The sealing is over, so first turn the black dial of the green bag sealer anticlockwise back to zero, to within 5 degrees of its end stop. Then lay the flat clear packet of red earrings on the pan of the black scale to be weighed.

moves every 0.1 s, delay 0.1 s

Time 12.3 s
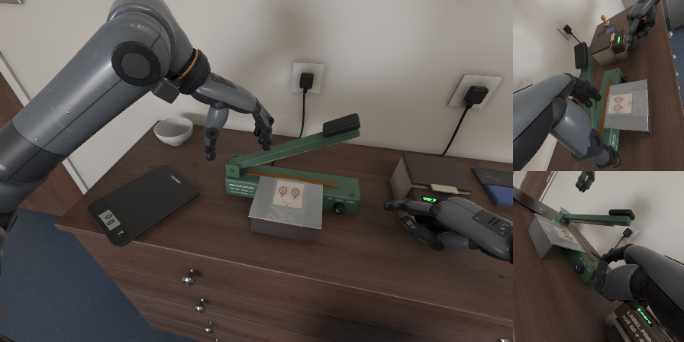C542 R569598316478591537454457578000t535577594i529610621m506540565r487537559e622552200 L489567341501600500407501463084t517504623i528403624m506403625r483403621e398569304

L519512486500518499500
L521514488499518499500
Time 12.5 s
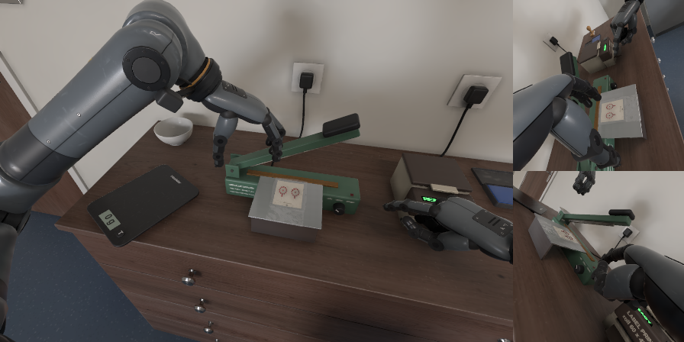C542 R569598316478591537454457578000t535577594i529610621m506540565r487537559e622552200 L494570337501600500402501479084t517504623i528403624m506403625r483403621e400571305

L525520495499518500500
L528528502500518500500
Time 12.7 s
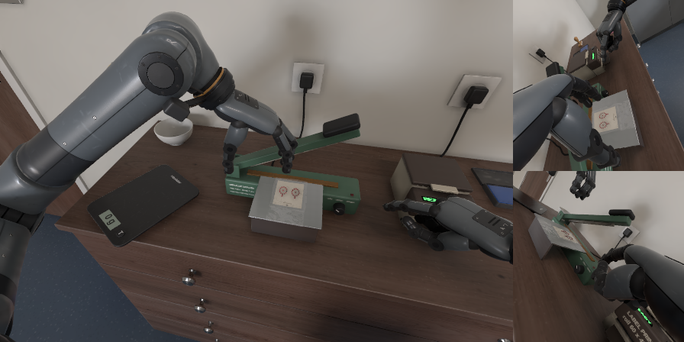C542 R569598316478591537454457578000t535577594i529610621m506540565r487537559e622552200 L499573335501600500400501493084t517504623i528403624m506403625r483403621e403573307

L529533508500516500500
L528533511500514500500
